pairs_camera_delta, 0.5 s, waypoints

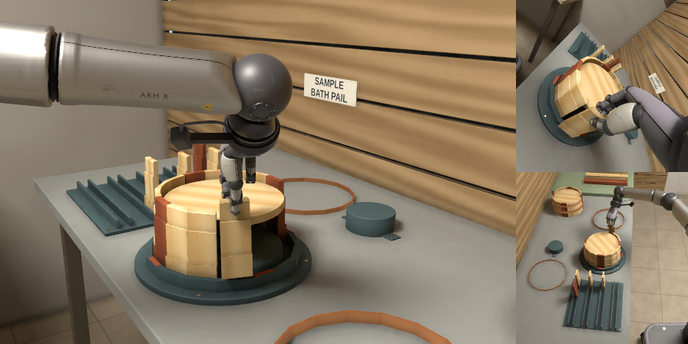R -32 42 704, -2 93 36, -18 -36 92, 4, tips 12 31 104, 19 47 105, 5 48 105, -9 36 47. Base. Camera 380, 0 -96 -29

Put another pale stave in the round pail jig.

position x=-1 y=-2 z=+16 rotation rx=+2.8 ry=-0.1 rz=+1.9 grip=-4 thumb thumb_x=+1 thumb_y=+10 thumb_z=-3 index index_x=-1 index_y=-5 index_z=-2 middle middle_x=+0 middle_y=-4 middle_z=-2 ring ring_x=+0 ring_y=+0 ring_z=+0
